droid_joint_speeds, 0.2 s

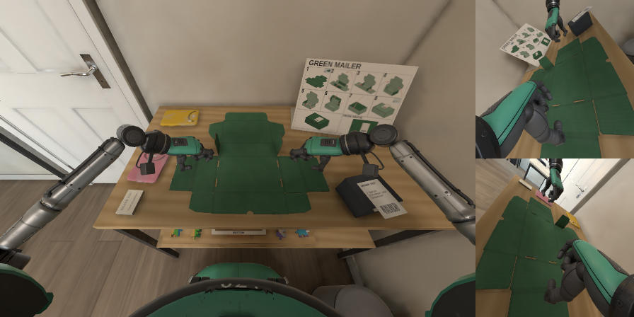R joints 15 52 -12 108 88 -67 -49, 451 -219 80, 8 15 -99, 38 91 17, 30, tips 15 16 107, 16 78 107, 6 44 74, -10 40 66, -22 39 60. L joints 24 48 -26 113 77 -63 -35, 449 138 79, 8 -13 -99, -39 91 -15, 30, tips 16 -16 107, 16 -78 108, 6 -44 74, -10 -40 66, -21 -39 60. Torso joints 270. Base. Head 1 45. Camera 123 1 518, 63 1 -78, 1 -100 0

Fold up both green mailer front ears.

[-0.94, 0.40, 0.47, 0.57, 0.11, 0.21, -0.07, 0.69, 0.000, 0.000, 0.000, 0.000, 0.000, 0.000, 0.000, 0.000, 0.000, 0.000, 0.000, 0.000, 0.000, 0.000, 0.000, -0.63, 0.46, 0.17, 0.60, -0.01, 0.19, 0.09, 0.68, 0.000, 0.000, 0.000, 0.000, 0.000, 0.000, 0.000, 0.000, 0.000, 0.000, 0.000, 0.000, 0.000, 0.000, 0.000, 0.000, 0.000, 0.000, 0.00, 0.00, 0.00]
